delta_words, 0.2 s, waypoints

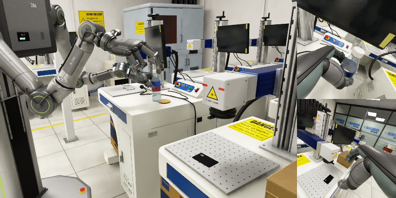R -1 136 764, 50 87 2, 69 -39 -61, 75, tips 17 9 148, 28 102 149, 7 102 149, -11 48 78, -25 47 71. L 40 333 1382, 70 55 -45, -54 0 -84, 45, tips 17 -22 148, 28 -83 149, 7 -86 148, -12 -51 67, -26 -50 61. Camera 1236, -1 29 96, 100 3 0

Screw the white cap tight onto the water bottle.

R right 0 open 1t500500500i500500500m500500500l500500500 L right 24 down 8 away 64 ccw 7 close 15t502468492i498515496m500514495r500500500l500500500
